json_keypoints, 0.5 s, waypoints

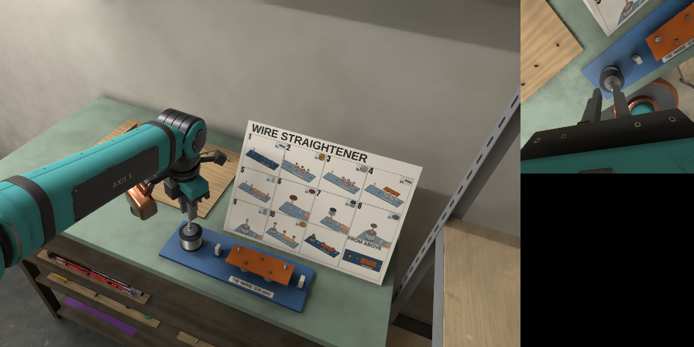R 528 -216 123, 0 0 -100, -71 -70 0, 21. Camera -41 -347 763, 74 -4 -67, 1 -100 7
{"arm": {"points": [528.0, -215.4, 243.2, 542.6, -201.8, 123.2, 513.6, -230.2, 123.3]}}

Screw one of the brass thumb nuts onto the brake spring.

{"arm": {"points": [660.1, -191.7, 239.3, 680.7, -170.8, 119.2, 638.4, -212.2, 119.3]}}
